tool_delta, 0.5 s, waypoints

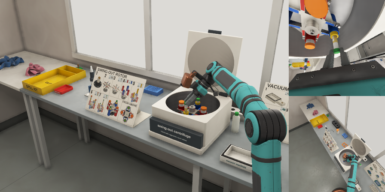R 208 739 1432, -66 75 -4, 6 0 -100, 20. Base. Camera 1773, -1 44 90, 100 3 0

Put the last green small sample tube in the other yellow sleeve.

R525500529501500500497 B500499500
